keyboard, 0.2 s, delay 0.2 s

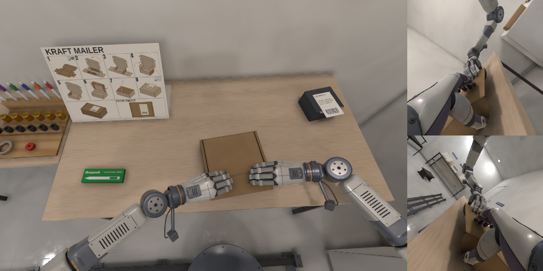R 191 681 186, -59 78 19, -80 -56 -21, 81, tips 15 -1 125, 22 95 126, 4 95 126, -12 95 121, -27 93 107. L 36 681 158, 49 79 38, -83 55 -7, 80, tips 15 1 125, 21 -95 125, 4 -95 125, -12 -95 121, -27 -94 107. Base. Camera 728, -1 88 47, 100 2 0

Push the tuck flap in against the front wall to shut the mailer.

R> x2 index -1 0 0 L> d1 r12 w10 k3 j6 x1
